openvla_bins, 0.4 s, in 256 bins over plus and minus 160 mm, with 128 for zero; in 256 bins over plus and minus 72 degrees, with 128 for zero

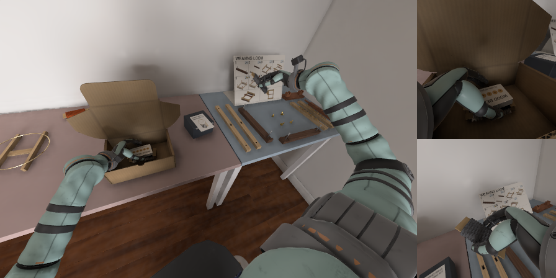R 214 -227 558, -82 10 57, 37 -66 65, 45, tips 13 10 104, 17 68 105, 3 68 105. L -277 47 567, 53 22 82, 43 76 -49, 65, tips 12 -1 104, 18 -77 106, 3 -78 105. Base. Camera 531, 11 -67 -73

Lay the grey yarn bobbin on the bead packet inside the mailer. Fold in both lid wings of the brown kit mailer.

82 153 131 127 130 121 96 128 128 128 128 128 128 128 128 128 126 105 87 126 130 128 205 128 128 128 128 128 128 128 128 128 128 128 128
